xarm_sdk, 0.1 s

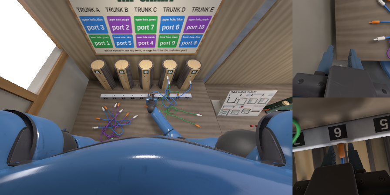R 559 -43 913, 84 1 -54, -1 100 0, 30. L 205 549 1092, 50 22 -84, -19 -92 -35, 35. Base. Head 0 62. Camera 94 0 1738, 47 0 -88, 0 -100 0
right.set_servo_cartesian([559.3, -42.9, 913.2, -179.9, 57.4, -179.5])
right.set_gripper_position(274)
left.set_servo_cartesian([205.0, 548.7, 1092.3, -157.2, -24.6, -21.6])
left.set_gripper_position(321)
base.move(0.0, 0.0, 0.0)
head.move(0.0, 62.0)

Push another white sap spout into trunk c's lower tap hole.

right.set_servo_cartesian([544.5, -42.8, 915.9, -179.8, 57.3, -179.4])
right.set_gripper_position(301)
left.set_servo_cartesian([215.2, 538.1, 1087.1, -158.5, -24.5, -22.6])
base.move(-0.1, -0.1, 0.0)
